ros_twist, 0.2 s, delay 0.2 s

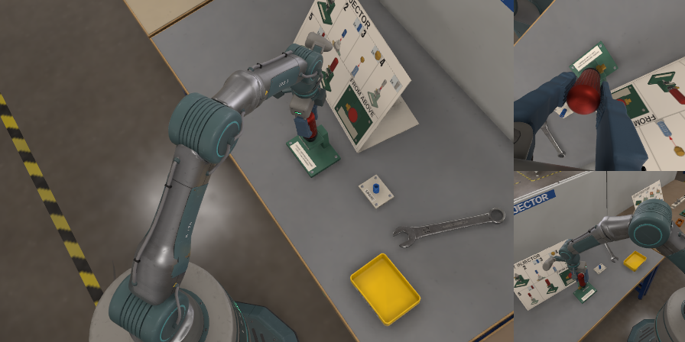R 514 404 172, 0 0 -100, 63 78 0, 39. Base. Camera 346 -415 1680, -1 43 -90, 94 -31 -16

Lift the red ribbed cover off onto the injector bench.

twist: {linear: {x: -0.038, y: -0.001, z: 0.001}, angular: {x: -0.02, y: 0.00, z: 2.09}}
gripper: {position: 0.029}
cmd_vel: {linear: {x: 0.000, y: 0.000}, angular: {z: 0.00}}
